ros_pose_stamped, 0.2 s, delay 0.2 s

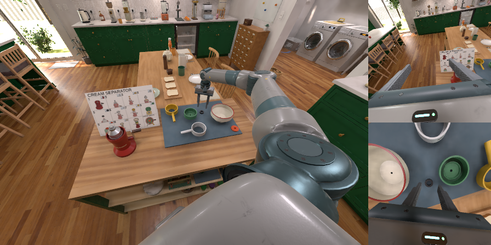R 635 -599 87, -1 0 -100, 80 59 0, 54. L 562 321 616, 85 -23 -47, -28 -96 -3, 128. Base. Head -36 48. Camera 119 -47 721, 54 -39 -75, -59 -81 0
right_pose: {position: {x: 0.6347, y: -0.5989, z: 0.0866}, orientation: {x: -0.450, y: -0.893, z: 0.000, w: 0.004}}
right_gripper: {position: 0.0543}
left_pose: {position: {x: 0.5622, y: 0.3213, z: 0.6163}, orientation: {x: 0.848, y: -0.127, z: 0.512, w: 0.060}}
left_gripper: {position: 0.1280}
base: {forward: 0.0000, left: 0.0000, turn_left: 0.000}
head: {pan: -0.627, tilt: 0.839}

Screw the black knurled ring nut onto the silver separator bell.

right_pose: {position: {x: 0.6345, y: -0.6048, z: 0.0617}, orientation: {x: -0.442, y: -0.897, z: 0.000, w: 0.001}}
left_pose: {position: {x: 0.5622, y: 0.3215, z: 0.6163}, orientation: {x: 0.847, y: -0.126, z: 0.512, w: 0.060}}
head: {pan: -0.625, tilt: 0.838}
